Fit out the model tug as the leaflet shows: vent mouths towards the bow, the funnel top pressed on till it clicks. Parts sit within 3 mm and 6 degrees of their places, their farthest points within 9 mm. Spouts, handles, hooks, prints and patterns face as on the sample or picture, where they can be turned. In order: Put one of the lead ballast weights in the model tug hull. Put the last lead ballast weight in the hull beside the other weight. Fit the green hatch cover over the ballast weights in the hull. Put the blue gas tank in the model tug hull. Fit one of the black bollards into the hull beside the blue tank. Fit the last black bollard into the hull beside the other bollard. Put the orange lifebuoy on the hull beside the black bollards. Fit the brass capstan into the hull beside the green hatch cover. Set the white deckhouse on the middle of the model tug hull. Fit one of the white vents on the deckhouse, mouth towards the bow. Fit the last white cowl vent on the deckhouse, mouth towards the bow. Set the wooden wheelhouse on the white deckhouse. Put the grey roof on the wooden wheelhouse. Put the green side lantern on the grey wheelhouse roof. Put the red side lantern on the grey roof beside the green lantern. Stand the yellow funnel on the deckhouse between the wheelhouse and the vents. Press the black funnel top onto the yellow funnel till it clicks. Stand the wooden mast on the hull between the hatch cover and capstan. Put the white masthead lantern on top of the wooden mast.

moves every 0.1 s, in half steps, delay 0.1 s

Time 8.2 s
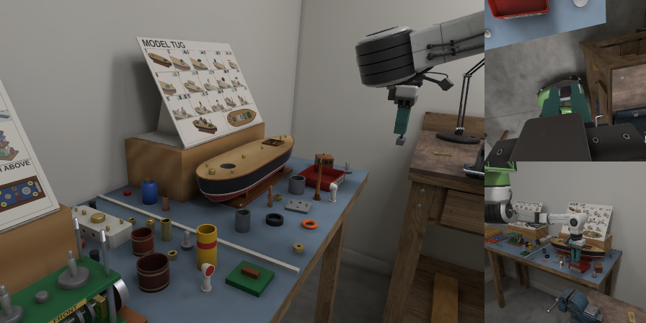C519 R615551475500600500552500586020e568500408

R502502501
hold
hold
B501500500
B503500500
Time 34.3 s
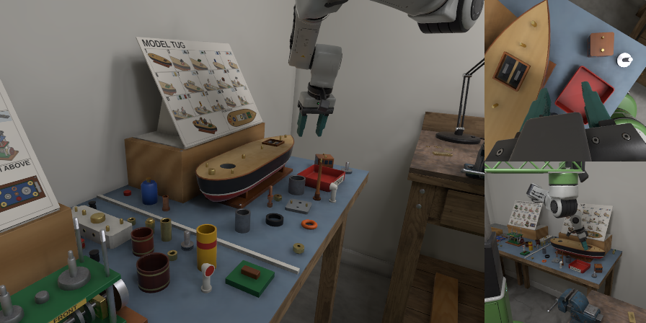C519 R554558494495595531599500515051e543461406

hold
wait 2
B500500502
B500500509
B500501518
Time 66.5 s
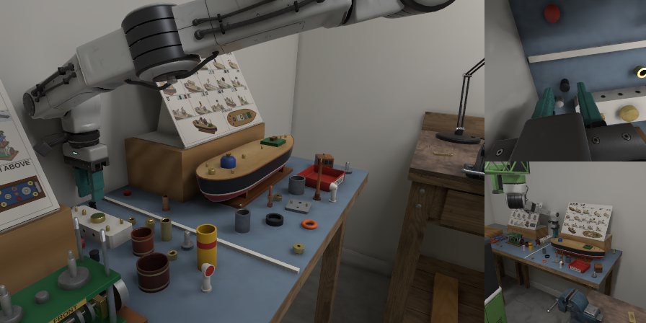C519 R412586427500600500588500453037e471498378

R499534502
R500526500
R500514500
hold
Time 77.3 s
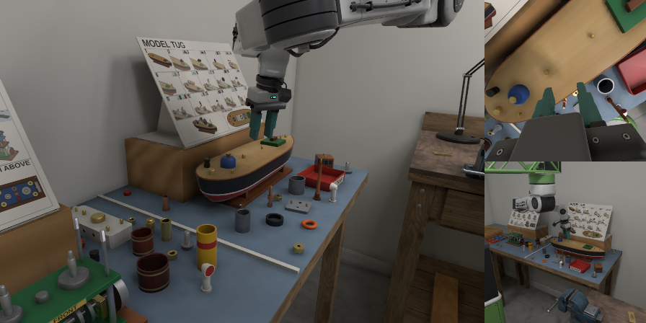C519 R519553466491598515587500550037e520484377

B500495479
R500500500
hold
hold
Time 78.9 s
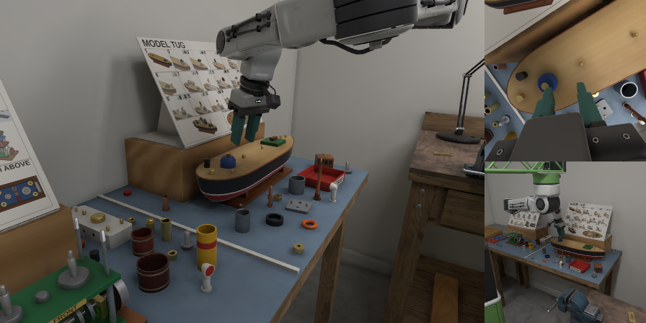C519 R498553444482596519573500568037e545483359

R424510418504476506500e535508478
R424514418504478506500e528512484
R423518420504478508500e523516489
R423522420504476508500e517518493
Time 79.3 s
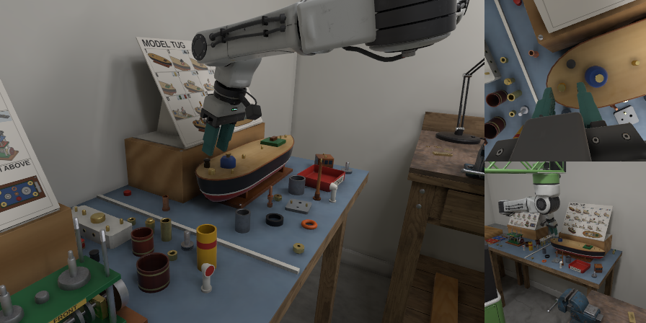C519 R482555427475595519561500580037e551486355

R425524420504476508500e511522497
R426526418504476508500e505528504
R428530419504478508500e500526506
R427534421504478508500
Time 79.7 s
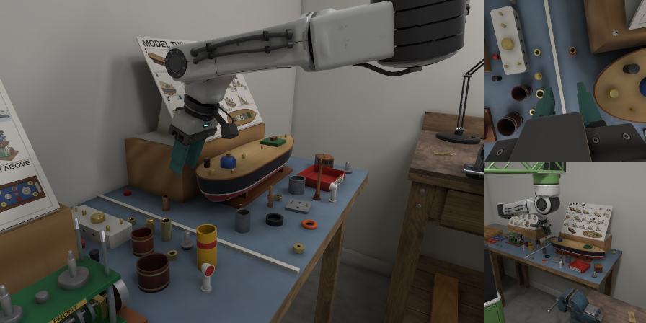C519 R466561410468593517546500589037e553491355

R427536423502476507500
R428538424501476509500
R428538424501478509500e477528524
R428540424501478509500e471526530
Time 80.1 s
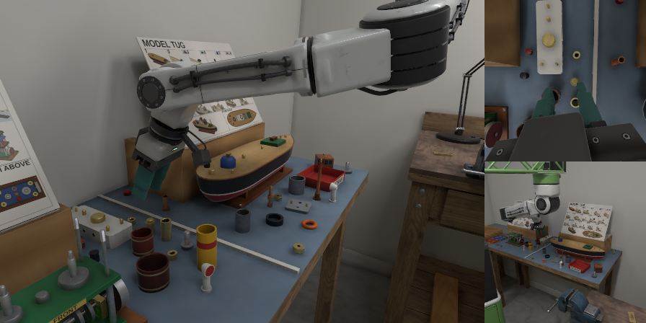C519 R451569393461591513531500595037e549498360

R432542427501478509500
R444544439500482506500
R456542454501486504500
R471532473499490504500
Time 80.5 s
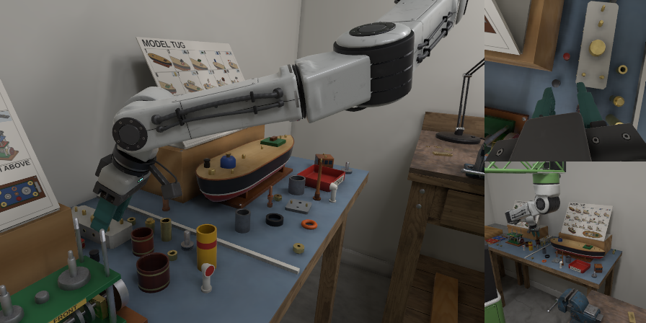C519 R438578379455589508517500599037e543504367

R487524489
R494512500
R497504501
hold
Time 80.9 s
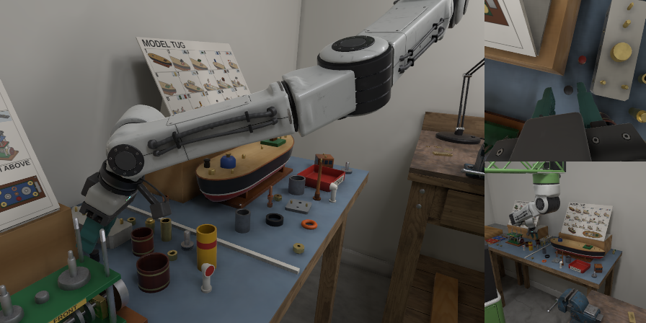C519 R435582376454588506514500599037e541506370

hold
hold
hold
R501498503
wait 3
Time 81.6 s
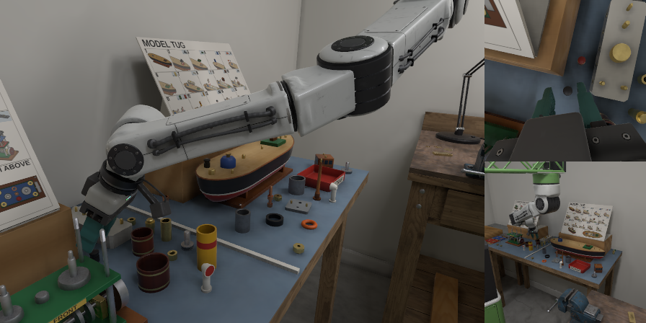C519 R435582376454588506514501599037e541506370

R497508501502500501500
R495516503
R497530503
R499538504
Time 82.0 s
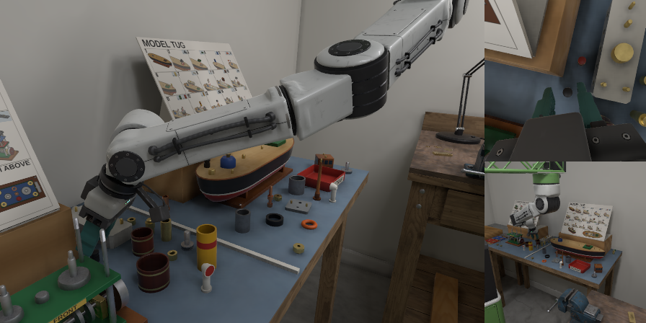C519 R434586377454588507514500599037e540508372

R499534502
R500524500
R500512500
hold
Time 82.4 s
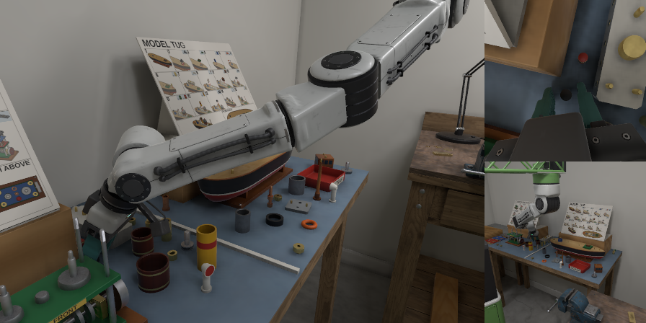C519 R434591377454588507514500599037e539511375

hold
R500498500500500500493
hold
R500500500500500500493
R500500500500500500493
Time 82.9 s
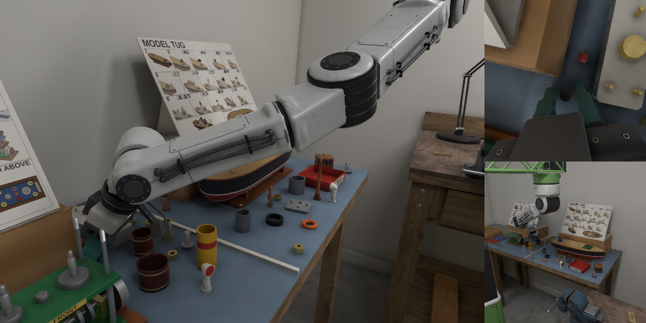C519 R434591377454588507514500599030e539511375

R500500500500500500493
R500498500500500500493
R502498501500500500493
R502498501500500500493
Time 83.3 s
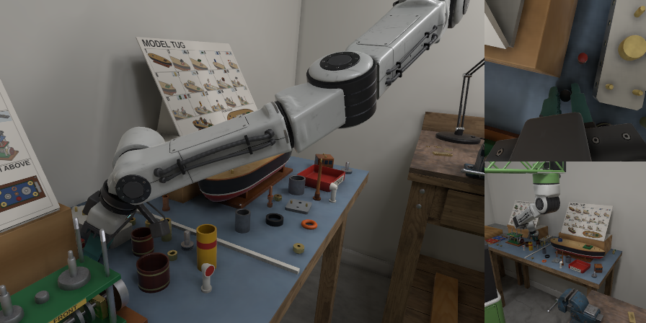C519 R434591377454588507514500599017e539511375

R501500498500500500493
hold
R500500500500500500494
hold
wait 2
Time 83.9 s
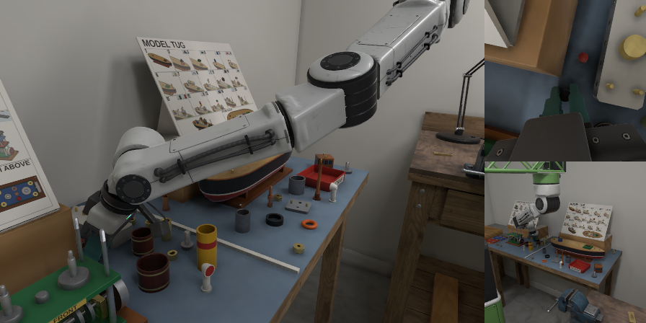C519 R434591377454588507514500599016e539511375

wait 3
R500490500
R501478503
R508460509e512472470
R520448517500498500500
R538442532500496500500
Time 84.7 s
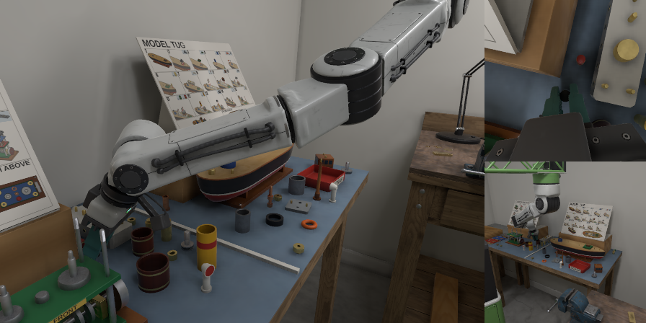C519 R435586378453588506514500599016e542506369

R556444548500496500500
R569448559500494500500e542458449
R574454563501494498500e537460458
R573458564501494498500e532466466
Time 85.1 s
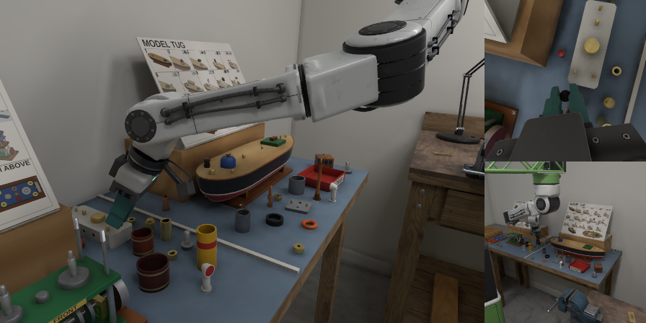C519 R447574388452588504510501600016e551498359

R573460566503494499500e528472473
R575462567503494499500
R575464567501494498500
R575464567500494500500
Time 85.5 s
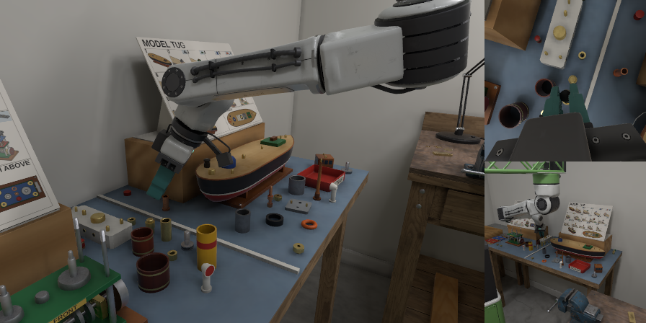C519 R463566402453588503505500600016e557493354

R574464569500494500500e509488492
R577468568500494500500e503492497
R576472570501494498500e496496501
R577480568501494498500
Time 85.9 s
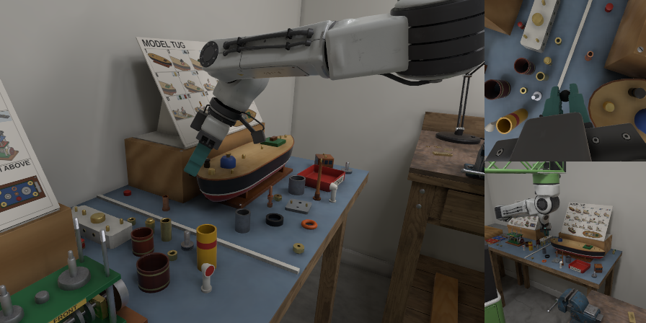C519 R479559416453588501501500600016e558492353

R573488566498494499500
R561504556
R547516543500496500500
R528522524
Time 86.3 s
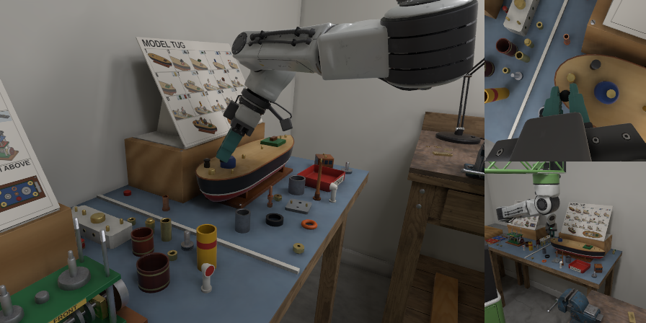C519 R493558429453588498497500600016e556497355

R513520511
R503514503
hold
R500500500
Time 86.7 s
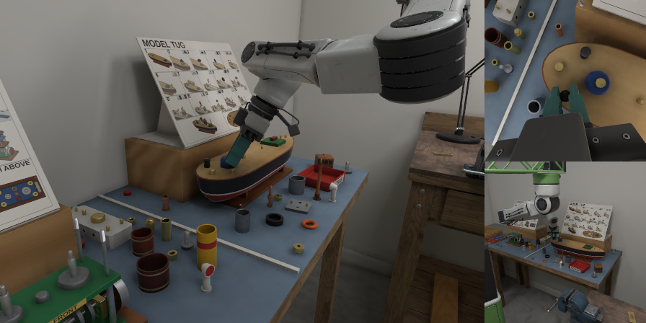C519 R496562431453588498496500600016e556499356

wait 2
R502504501e496494501
R502510501e497498501
R502512501
R502512501
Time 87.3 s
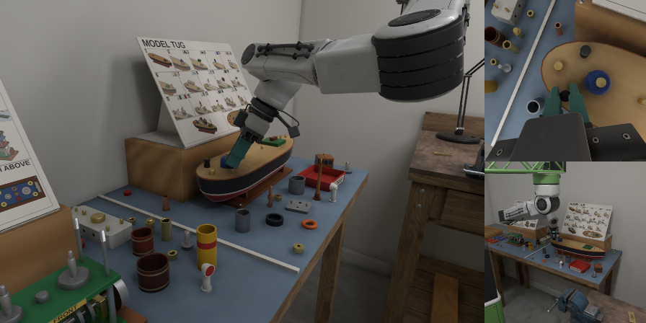C519 R496563431453588498496500600016e556499356

hold
hold
hold
R500504500
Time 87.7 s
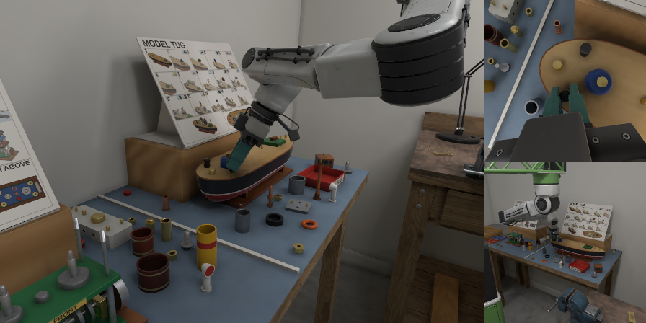C519 R496564431453588498496500600016e556500357

R500508500
R501510498
R501510498499500497500
R500508500
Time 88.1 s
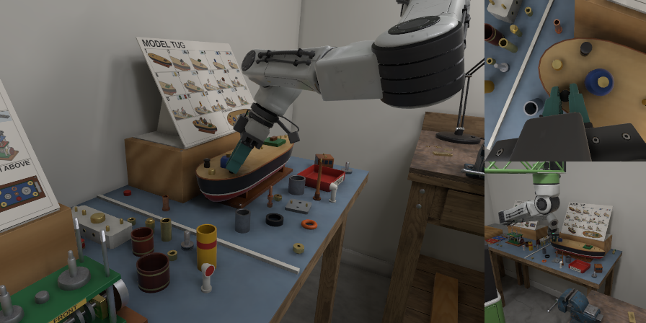C519 R496566431453588498496500600016e556501357

R500506500500500500513
R500504500500500500500
hold
hold
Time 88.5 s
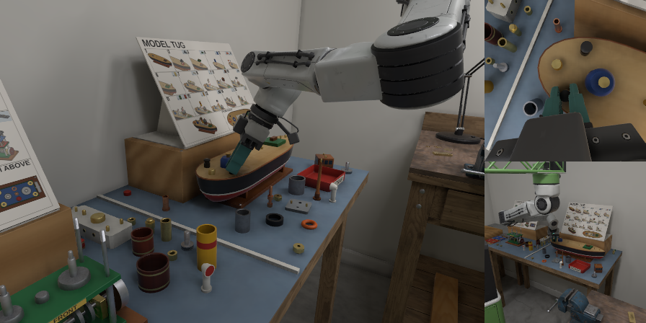C519 R496566431453588498496500600016e556501357

hold
R502500501
hold
hold
R500492500
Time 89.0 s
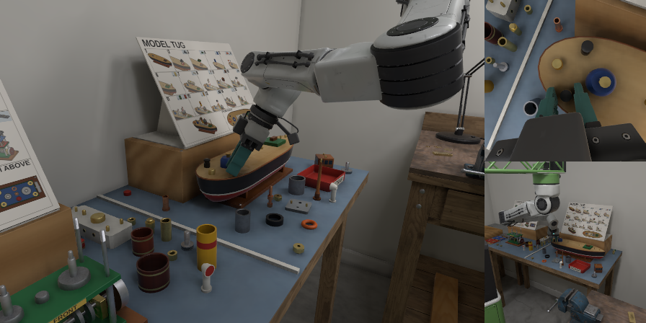C519 R496567431453588498496500600029e556501357

R502480501
R514468496499498496500
R531466489501496490529
R561484476502494482500
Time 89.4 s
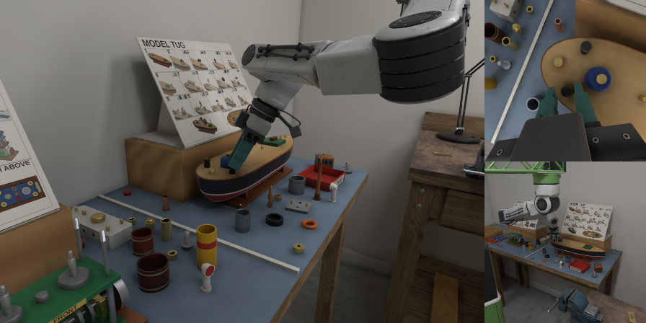C519 R499561430457590498495500600029e557498355

R587508466503490473500e544488475
R601524462502488469500e553494473
R604528461503488467500e559496475
R603534463504490468500e564500477
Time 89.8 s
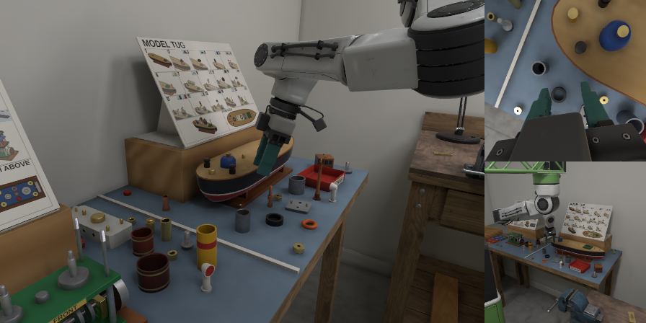C519 R519565423476597497487500599057e568496350

R599542463504490468500
R589556468505490472500
R573568476504492476500
R549572485503494484500
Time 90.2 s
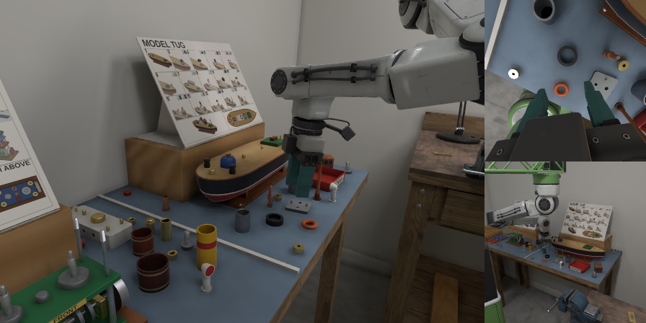C519 R537576416496600499481500598058e581499347

R527564490501496492500
R512546496501498496500
R505530497
hold
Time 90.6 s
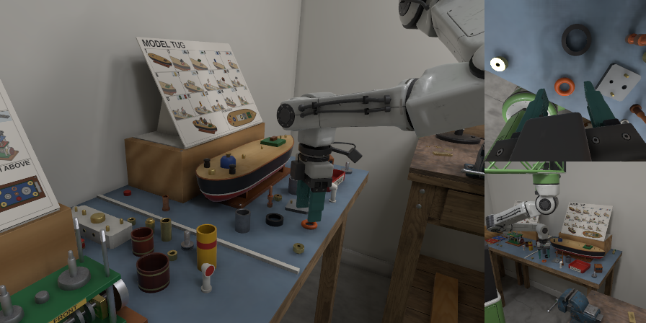C519 R541586415500600500479500598058e584504348

R500504500
hold
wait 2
R500504500
R501510498
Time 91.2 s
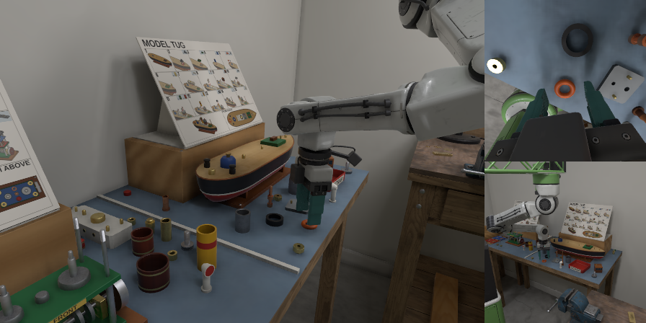C519 R541587415500600500479500598058e584504348

R499518497498500499500
R499522497
R499520497
R501514498
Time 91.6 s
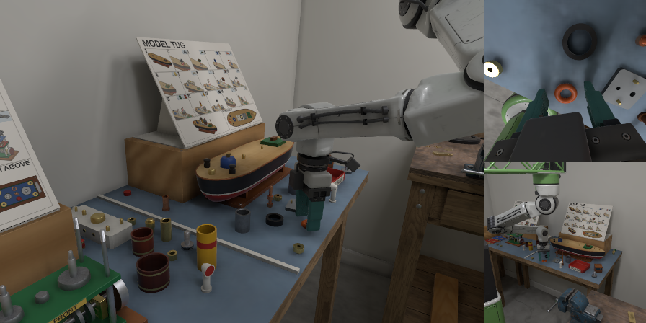C519 R541592414500600499479501598058e584506349

R500508500
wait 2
R500500500500500500493
hold
R500498500500500500493
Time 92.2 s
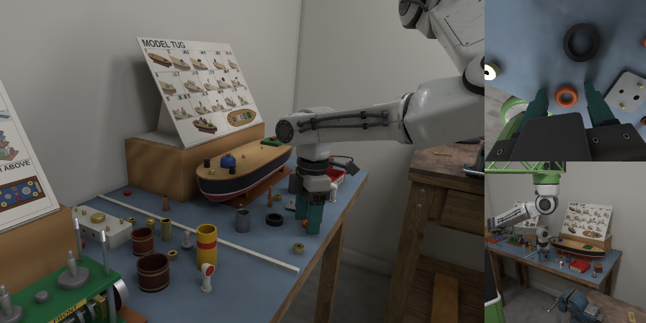C519 R541593414500600499479501598058e584507349

hold
R500500500500500500493
R502500501
R502500501500500500493
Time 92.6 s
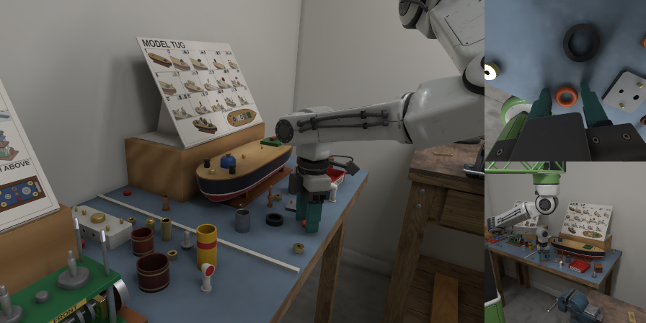C519 R541593414500600499479501598044e584507349

hold
R500500500500500500493
hold
R500500500500500500493
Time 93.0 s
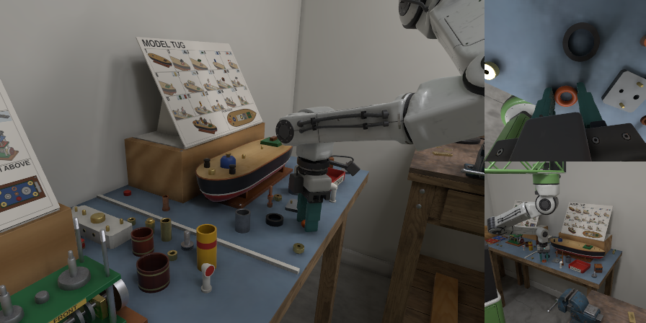C519 R541593414500600499479501598036e584507349

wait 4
R501500498
hold
hold
hold
R500492500
R500480500
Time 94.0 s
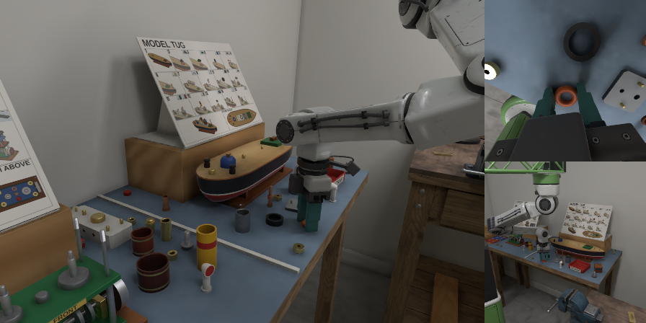C519 R541592414500600499479501598036e584506349

R497462501
R495444503
R486424504
R477412507
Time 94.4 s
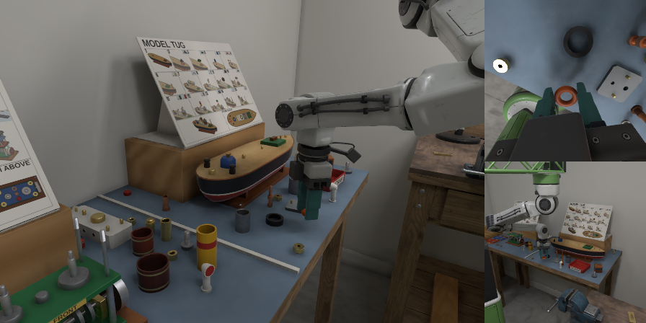C519 R539581414500600500479501598036e583501347

R456416511
R437428517
R419442522e421474516
R410456523
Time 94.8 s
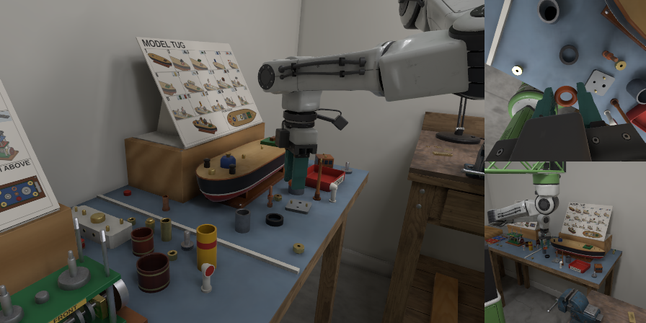C519 R527565418501600499479501598036e570494348

R405466525
R403472527
R403478527
R403484527501502503500
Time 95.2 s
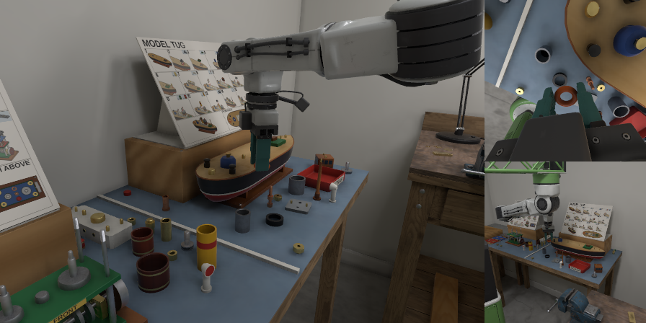C519 R507559423501600499479501598036e553492355

R403492527e431490542
R405498525
R420510520
R442520515
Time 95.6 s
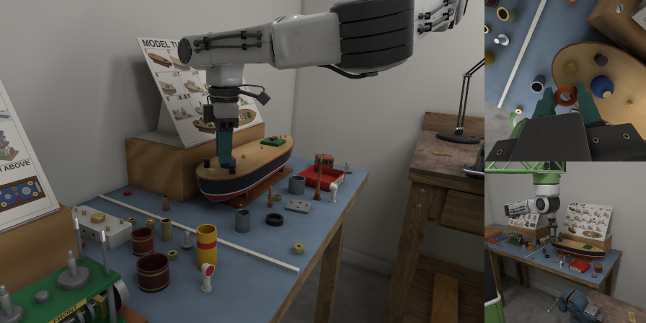C519 R488559428500600500480500598036e540491365

R466522508
R484520503
R496512501
hold
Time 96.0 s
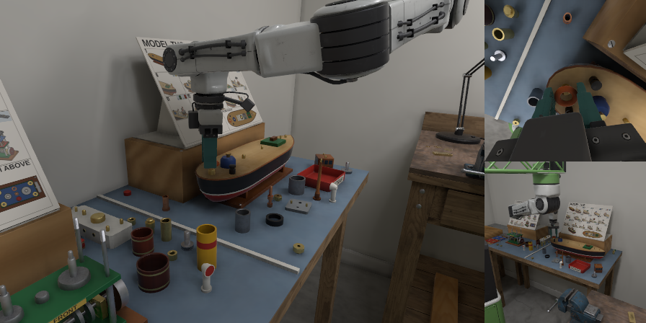C519 R483563429500600500480500598036e537494368

hold
R503506499
R503512499501500498500
R503518499
R502518501
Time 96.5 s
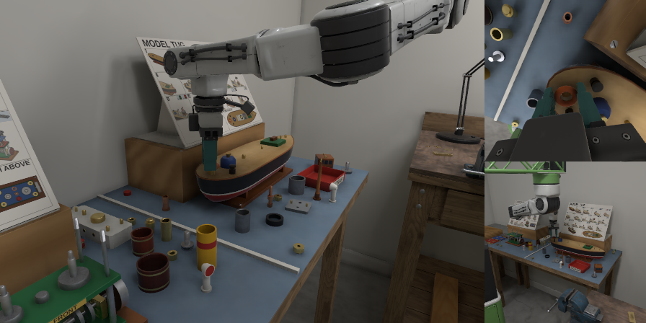C519 R483565429500600500480500598036e538495368

R500516500
R500512500
R500508500
hold
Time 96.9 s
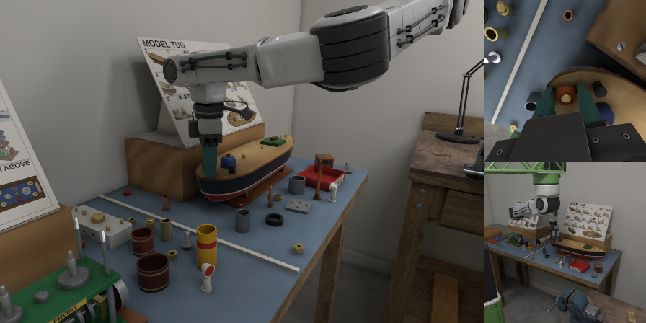C519 R483568429501600500480500598036e538497368

hold
R501502498500500500514
hold
hold
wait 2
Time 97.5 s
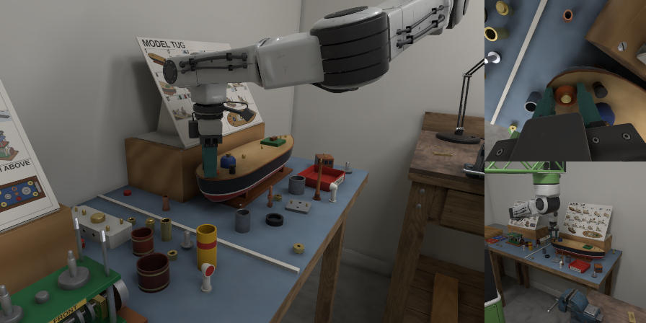C519 R483568429501600500480500598043e538497368

hold
hold
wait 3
R501500503e492480499
Re484456499
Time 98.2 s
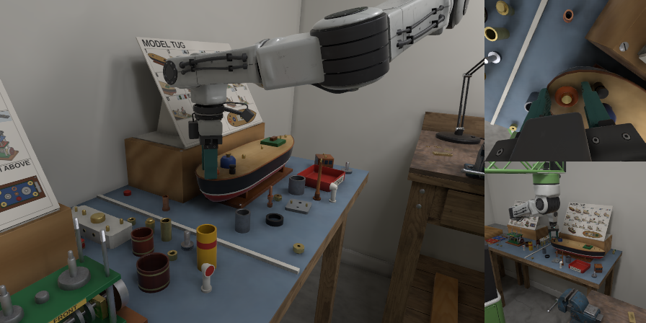C519 R483568429501600500480500598050e537496368

R500498500e482442498
Re480440502
Re479442508
Re480446510
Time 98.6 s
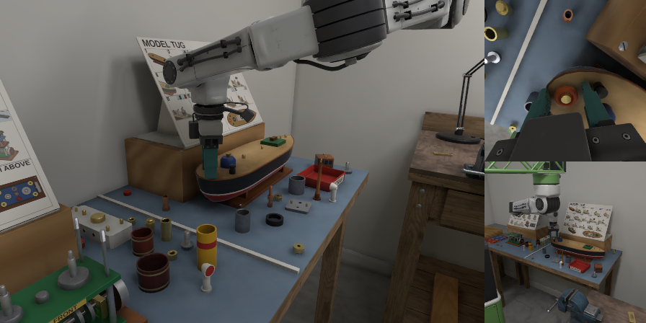C519 R483568429501600500480500598050e533483369

hold
hold
hold
R500490500
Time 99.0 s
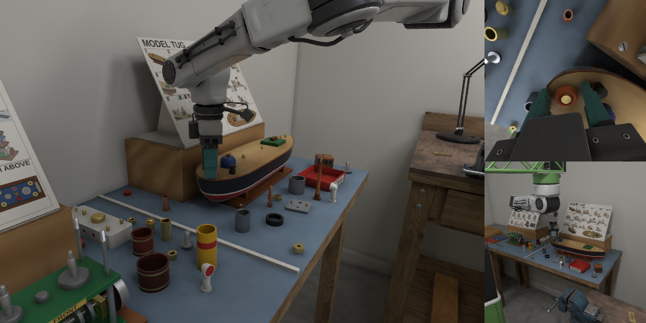C519 R483568429501600500480500598050e532479369

R502478501e498480499
R502460507499500502500
R506448519499500502492
R514450547499500504500
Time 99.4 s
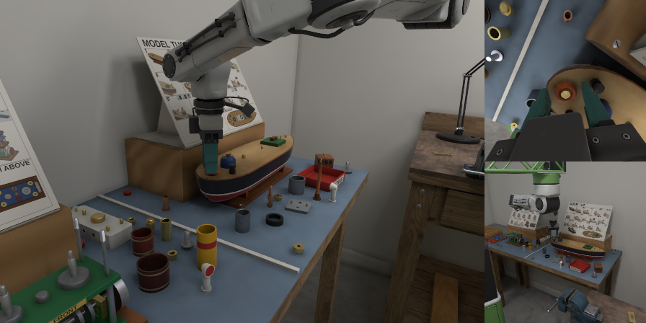C519 R484562430500600500480500598050e532474369

R523462575497500508500
R537476590497500509500
R548482590499500510500e472510533
R561486582499500510500e481536525
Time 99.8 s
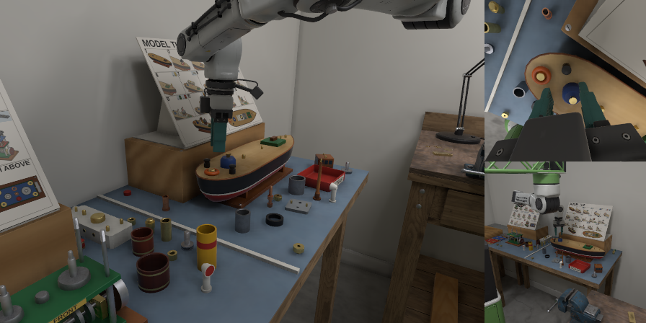C519 R490555445494600498480501598042e526472376

R571488572498500512500e482542530
R579494560498500512500e480522527
R583504549497500509500e482534530
R563522532498500506500e492554523
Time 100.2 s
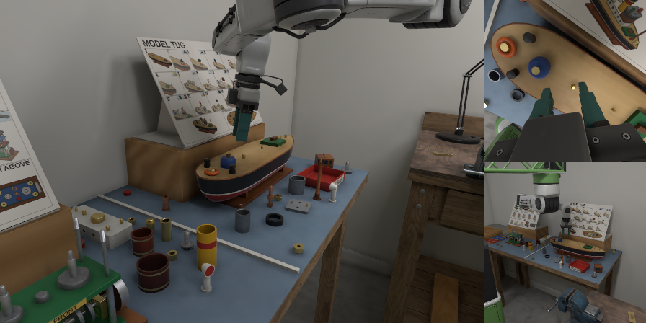C519 R505553460486599497480500598042e522479382

R540540520e499554516
R520540509499500502500e501538511
R507528504e501520504
R502514501
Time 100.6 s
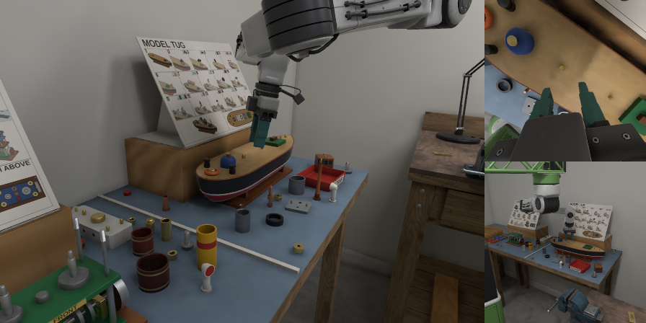C519 R512560463483599496480500598042e522488384

hold
hold
hold
B502496500
B507486500
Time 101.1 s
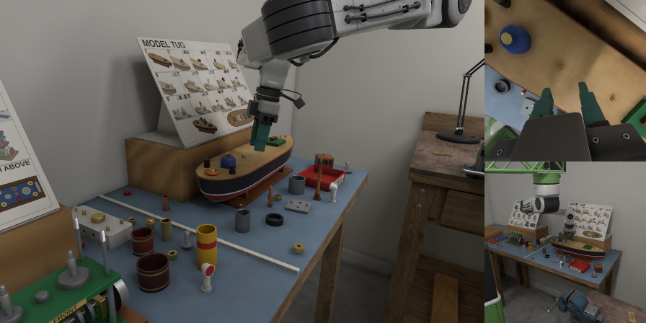C519 R512561464483599496480500598042e522488385

B513474500
B515470500
B512477500
hold
